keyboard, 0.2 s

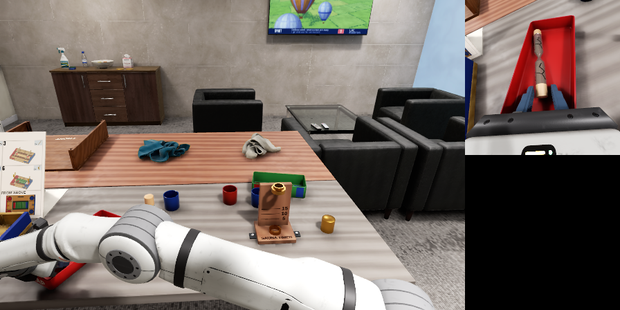R -476 597 600, 5 70 71, 96 16 -23, 35. Camera 620, 0 42 91, 100 -1 0

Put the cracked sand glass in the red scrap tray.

> r1
